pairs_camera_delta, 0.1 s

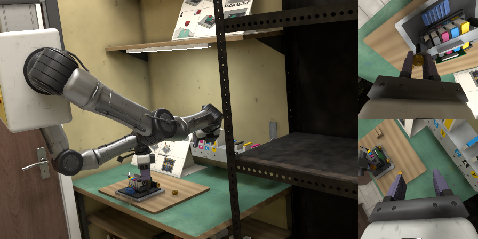R 102 88 1721, -12 58 81, 95 -16 25, 62. L -144 245 1787, 10 98 19, -4 -19 98, 25. Base. Camera 678, -10 -98 -20

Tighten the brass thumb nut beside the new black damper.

R: position x=+0 y=+0 z=+0 | L: position x=+1 y=+0 z=+0 rotation rx=+0.0 ry=+0.4 rz=+0.1 grip=-10 | base forward=+0 left=+0 turn_left=+0.0
